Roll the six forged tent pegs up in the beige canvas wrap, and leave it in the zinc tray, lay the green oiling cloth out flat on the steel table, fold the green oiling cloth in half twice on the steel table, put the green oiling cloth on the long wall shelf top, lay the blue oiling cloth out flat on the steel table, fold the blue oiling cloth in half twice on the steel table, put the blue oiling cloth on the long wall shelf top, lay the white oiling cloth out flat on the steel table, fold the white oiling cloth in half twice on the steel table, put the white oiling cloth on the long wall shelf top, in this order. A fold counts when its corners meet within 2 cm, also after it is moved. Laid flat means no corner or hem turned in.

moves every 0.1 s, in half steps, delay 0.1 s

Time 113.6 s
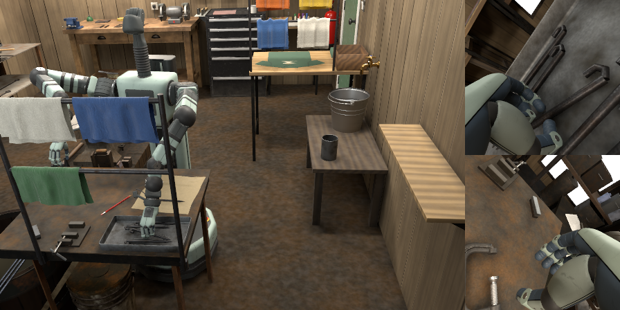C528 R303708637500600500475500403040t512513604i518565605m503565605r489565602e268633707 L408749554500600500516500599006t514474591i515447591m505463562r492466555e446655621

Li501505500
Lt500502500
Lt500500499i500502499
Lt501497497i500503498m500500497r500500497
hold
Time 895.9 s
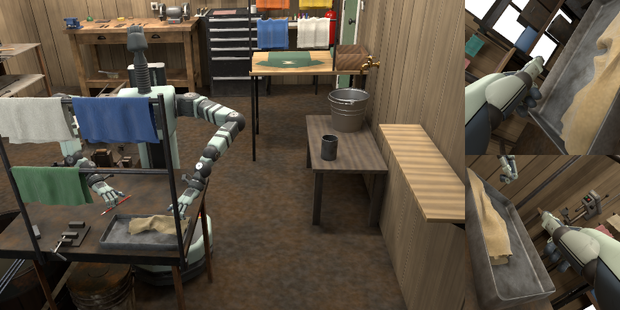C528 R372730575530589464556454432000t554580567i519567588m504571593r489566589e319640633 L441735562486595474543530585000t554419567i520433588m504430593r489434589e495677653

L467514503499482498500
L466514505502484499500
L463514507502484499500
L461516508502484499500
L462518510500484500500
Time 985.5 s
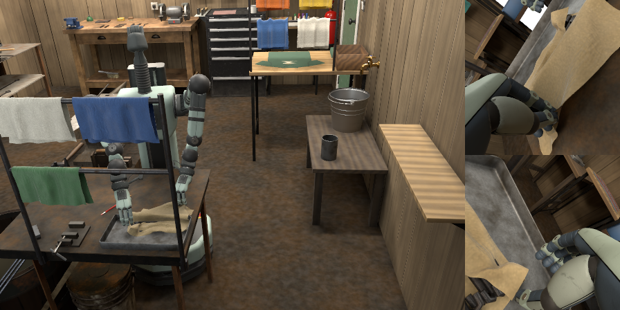C528 R393732557501600498525498403044t513511604i518567605m503567605r490568602e353645631 L435740595496599489527512596000t515460604i518454606m505464604r490462602e460631648

R501522502
R499520503
R498518501500500500500
R498514501
R499512503
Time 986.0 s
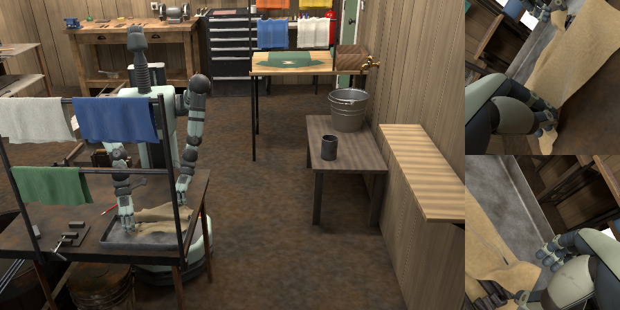C528 R394738557500600500524500403045t512510604i518568605m503568605r490569602e355649629 L435740595496599489527512595000t515460604i518454606m505464604r490462602e460631648

R499506503
hold
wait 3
R497498502
hold
R497498502
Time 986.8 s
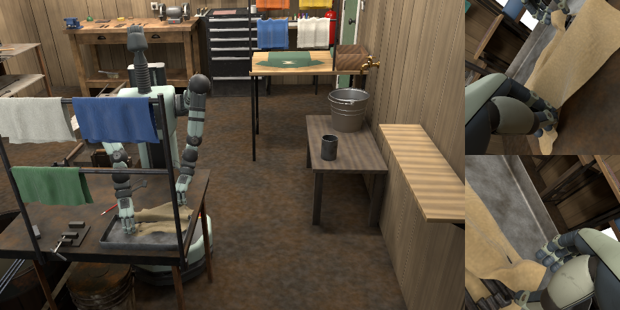C528 R394739557500600500524500403045t512510604i518568605m503568605r490569602e355650629 L435740595496599489527512596000t515460604i518454606m505464604r490462602e460631648

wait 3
Rt500502500i500499500r500498500
R498500504t500507500i500496500m500498500r500496500
R497500506t500502500i500499500m500499500r500499500
Rt500503500i500496500m500496500r500497500
R498498504t500502500i500496500m500495500r500496500
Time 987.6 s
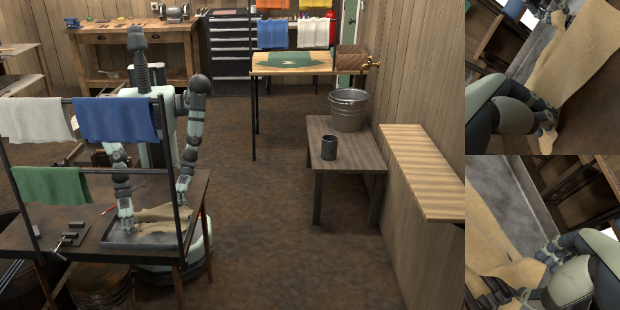C528 R393740557500600500524500403040t512514604i518566605m503567605r490566602e354649629 L435740595496599489527512596000t515460604i518454606m505464604r490462602e460631648

R498500505t500504500i500495500r500495500
Rt500504500i500496500m500495500r500496500
R498500505t500504500m500499500r500495500
Rt500499500r500499500
R498498505t500502500i500496500m500497500r500497500
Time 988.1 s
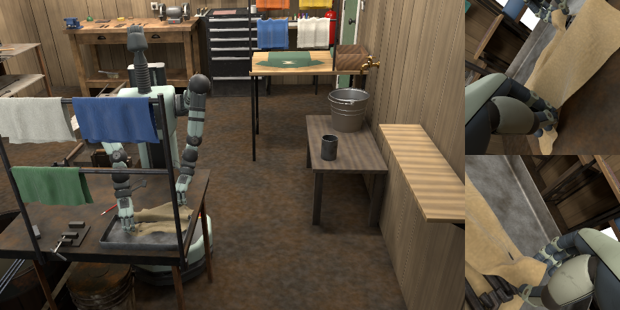C528 R393740558500600500524500403030t513518604i518560605m503561605r490560602e354649629 L435740595496599489527512596000t515460604i518454606m505464604r490462602e460631648

R498498505t500504500i500496500m500495500r500497500
Ri500495500r500495500
R498498504t500504500m500495500
R498498504t500504500i500496500m500495500r500496500
R498498505t500504500
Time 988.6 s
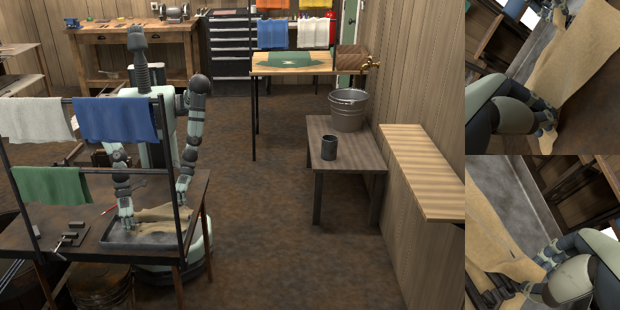C528 R393740559500600500524500403021t513522604i518555606m503556605r490555602e354649629 L435740595496599489527512596000t515460604i518454606m505464604r490462602e460631648

R498498505t500504500i500496500m500496500r500496500
Rt500504500m500497500
R498498504t500508498i500494498m500498499r500495500
R497498506t501517494i499489496m500495498r500494500
Rt503523490i499485494m500493497
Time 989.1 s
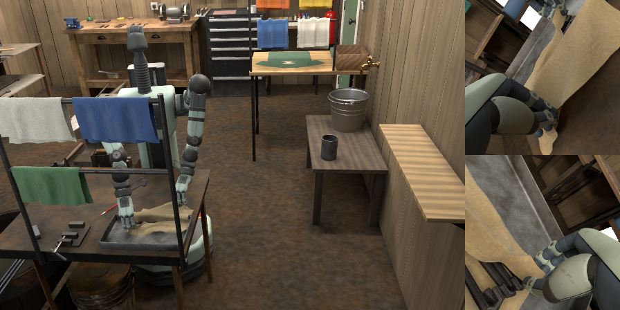C528 R393740559500600500524500403008t513529604i518550605m503550605r490550602e354648630 L435740595496599489527512596000t515460604i518454606m505464604r490462602e460631648

R498498505
Rt502517492r500498500
Rm501495498
R499498503t502517492i499487495
Rt502518492m500494498r500499500
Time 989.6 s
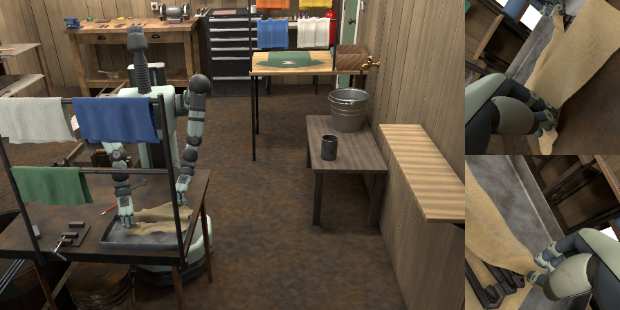C528 R393740560500600500524500403000t513535602i518547604m503548604r490544602e354648630 L435740595496599489527512596000t515460604i518454606m505464604r490462602e460631648

Rr500499500
Rt503518491i500486494m500494498r500498500
Rt503519491m501493498
hold
hold
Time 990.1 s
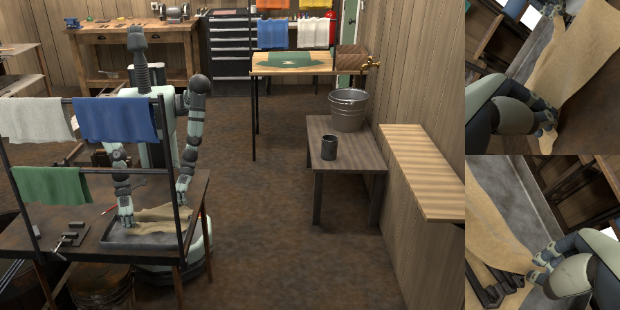C528 R393740560500600500524500403000t514536603i520546605m504546605r490542602e354647630 L435740595496599489527512596000t515460604i518454606m505464604r490462602e460631648

Rr500499500
Ri496485494
hold
Rm500494497
Rt504520491
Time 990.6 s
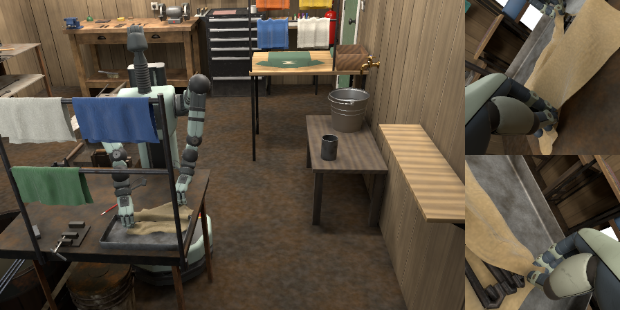C528 R393740560500600500524500403000t511536603i514546605m504545605r490541602e354647630 L435740595496599489527512596000t515460604i518454606m505464604r490462602e460631648

Rm500494497
R498496504r500499500
R498492505t504520490i503484493
R498490505m500493497
R499488507
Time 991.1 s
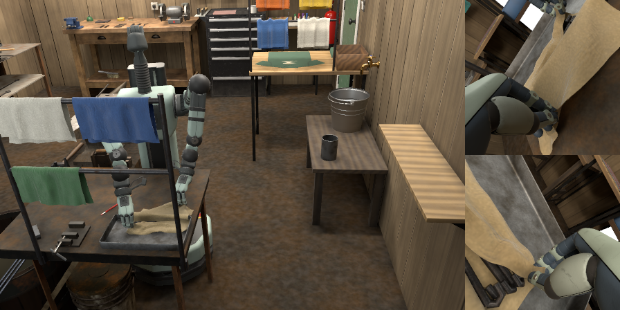C528 R393739560500600500524500403000t511536603i513547605m503545605r490540602e353646630 L435740595496599489527512596000t515460604i518454606m505464604r490462602e460631648

R500486509
R499486507
R499488507i503483493
R499490507
R498492505
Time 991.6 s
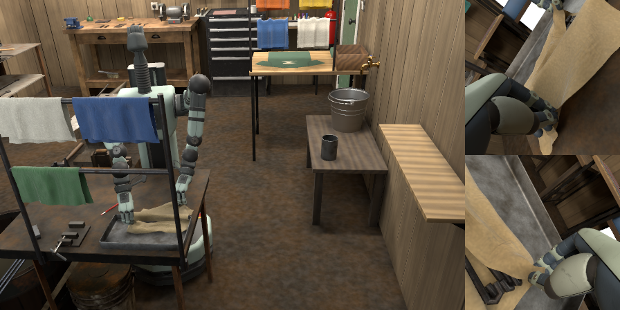C528 R393736562500600500524500403000t511536603i514547605m503545605r490540602e353644631 L435740595496599489527512596000t515460604i518454606m505464604r490462602e460631648

Rr500499500
Rt504521490
R499498503
hold
hold
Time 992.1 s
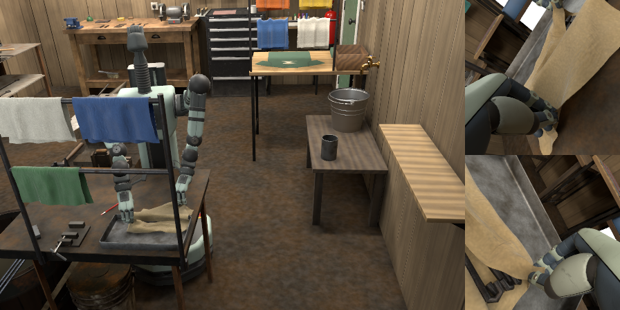C528 R393735562500600500524500403000t511536603i514546606m503545605r490539602e353643631 L435740595496599489527512596000t515460604i518454606m505464604r490462602e460631648

R499496503
R498496504
R497494506497498499500
R496490509
R495488512497498499500
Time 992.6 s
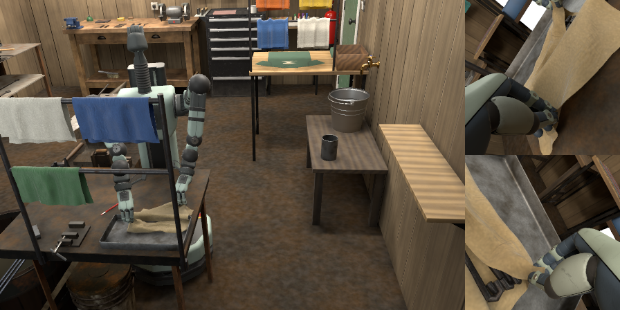C528 R393735563500600499525499403000t511536603i514547606m502545605r490539602e352642632 L435740595496599489527512596000t515460604i518454606m505464604r490462602e460631648

R494488515497496499500
R494490515496496498500
R494494517496496498500
R493496520497496499500
R493498520497496499500
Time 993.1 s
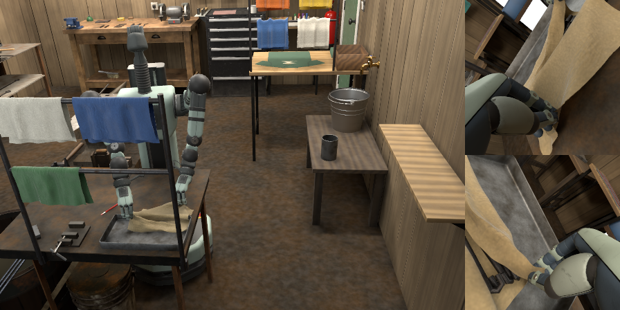C528 R392733566501600497527497404000t511536603i514547606m502545605r490539602e350639633 L435740595496599489527512596000t515460604i518454606m505464604r490462602e460631648

R495498519497498499500e486496499
R495498519497498499500e488496500
R494498515497498499500
R495498512497498499500
hold
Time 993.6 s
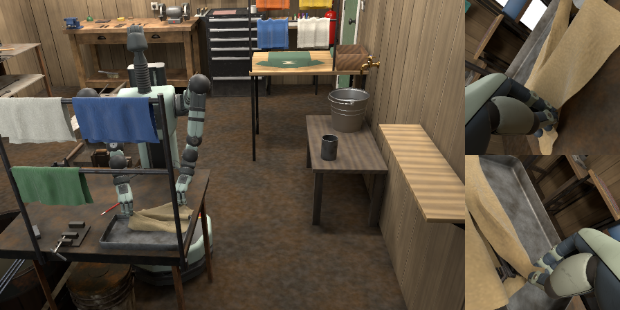C528 R390733570502600494530494405000t511536603i514547606m502545605r490539602e347636634 L435740595496599489527512596000t515460604i518454606m505464604r490462602e460631648

hold
hold
hold
R498496504
R498492505
R498488505
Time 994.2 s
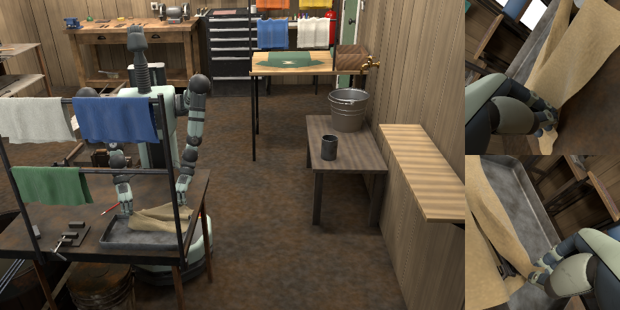C528 R390732571502600494530493405000t511536603i514547606m502545605r490539602e347635634 L435740595496599489527512596000t515460604i518454606m505464604r490462602e460631648

R498488505
R498486505
R498486505
R498488505
R498492504
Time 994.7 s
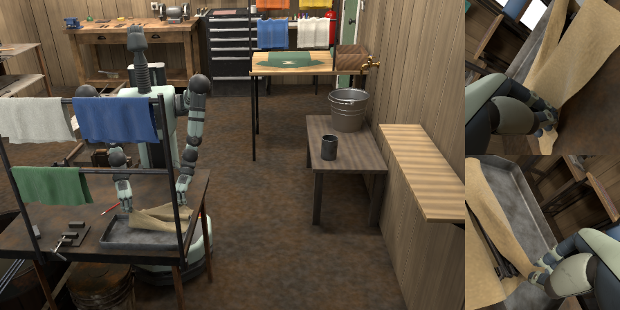C528 R390729572502600494530493405000t511536603i514547606m502545605r490539602e347633635 L435740595496599489527512596000t515460604i518454606m505464604r490462602e460631648

R499494503
hold
R499496503
hold
hold
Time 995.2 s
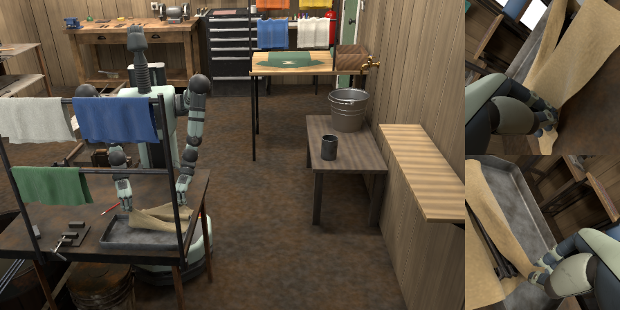C528 R390729572502600494530493405000t511536603i514547606m502545605r490539602e347633636 L435740595496599489527512596000t515460604i518454606m505464604r490462602e460631648

R499498503
R500502504
R499506507503500501500
R499510507
R499512507503500501500
R499514507503500501500
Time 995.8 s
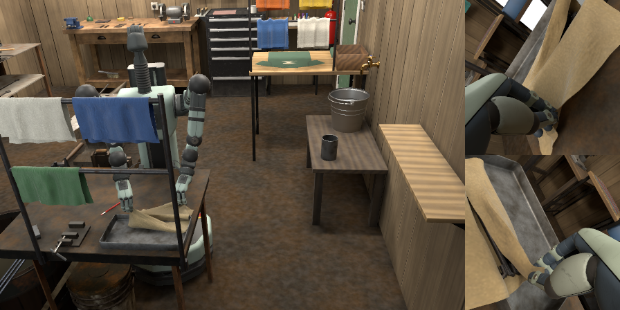C528 R390730573502600495530495405000t511536603i514547606m502545605r490539602e347633636 L435740595496599489527512596000t515460604i518454606m505464604r490462602e460631648

R499514507503500501500
R498514505503500501500
R496514505503500501500
R496514505504500502500
R496514505
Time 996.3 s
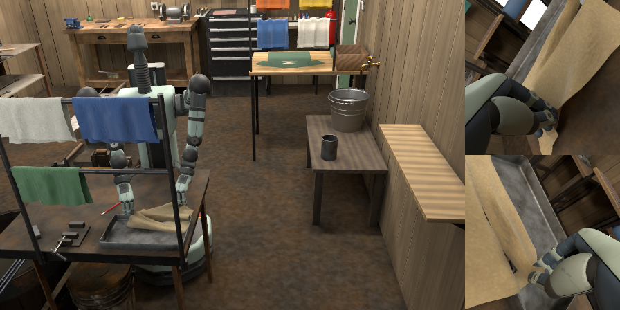C528 R390734574501600498530497405000t511536603i514547606m502545605r490539602e348636634 L435740595496599489527512596000t515460604i518454606m505464604r490462602e460631648

R495512503503500501500
R495506503
R497502502
hold
hold
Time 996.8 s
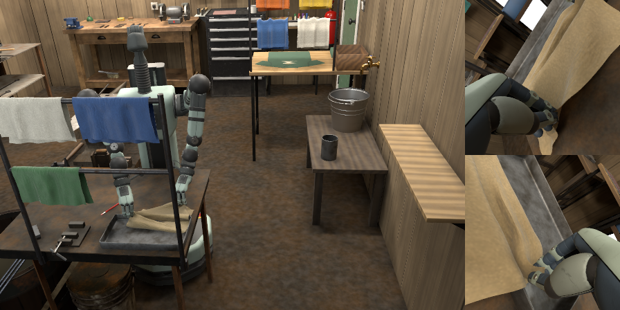C528 R389737574500600500530500405000t511536603i514547606m502545605r490539602e348637633 L435740595496599489527512596000t515460604i518454606m505464604r490462602e460631648

hold
R498500504
R497502502
R497506502
R495508503
R495508503
R495508503
